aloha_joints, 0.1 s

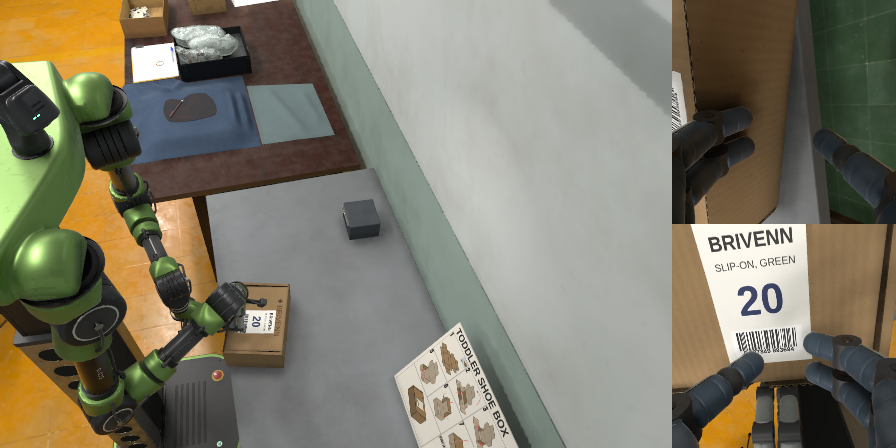R joints -33 -17 126 28 -79 137, 317 -7 128, 1 2 -100, -21 -98 -2, 28, tips 0 -23 145, 12 22 146, -12 22 147. L joints -69 -29 121 0 -92 57, 238 23 52, 63 -13 -77, -75 16 -64, 41, tips 0 29 145, 12 -30 147, -12 -28 147. Torso joints 701. Base. Camera 430 -758 1444, 13 62 -77, 98 -17 3
[-1.202, -0.512, 2.109, 0.001, -1.599, 0.992, 0.33, 0.000, 0.029, 0.145, 0.012, -0.030, 0.147, -0.012, -0.028, 0.147, -0.571, -0.302, 2.205, 0.493, -1.377, 2.385, 0.22, 0.000, -0.023, 0.145, 0.012, 0.022, 0.146, -0.012, 0.022, 0.147, 0.701, 0.000, 0.000, 0.000]

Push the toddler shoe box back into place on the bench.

[-1.234, -0.499, 2.071, -0.062, -1.540, 1.055, 0.33, 0.000, 0.029, 0.145, 0.012, -0.030, 0.147, -0.012, -0.028, 0.147, -0.395, -0.421, 2.358, 0.561, -1.410, 2.187, 0.31, 0.000, -0.028, 0.145, 0.012, 0.027, 0.147, -0.012, 0.028, 0.147, 0.701, 0.000, 0.000, 0.000]
